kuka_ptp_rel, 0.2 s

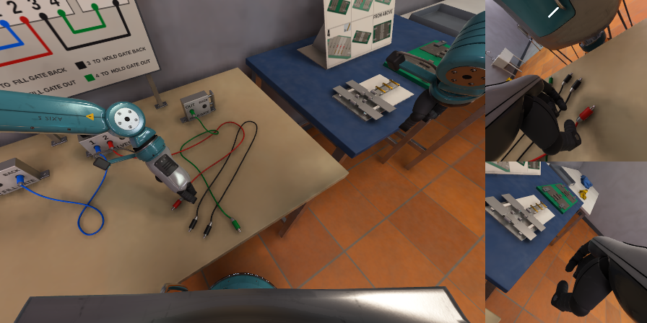R joints 94 69 -79 125 57 -110 108, 455 -382 180, 0 0 -100, 50 -87 0, 10, tips 17 29 106, 18 65 107, 6 44 74. L joints 105 44 -124 108 -51 49 92, 369 150 24, 0 -1 -100, 58 82 0, 11, tips 17 -28 106, 18 -65 108, 6 -43 74. Torso joints 274. Base. Head -1 56. Camera 152 -2 496, 56 -1 -83, -2 -100 0

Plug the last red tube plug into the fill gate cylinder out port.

R: GRIP(10.5)
L: PTP_REL {A1 -0.26, A2 0.99, A3 -0.73, A4 0.92, A5 -0.78, A6 -1.21, A7 0.54}
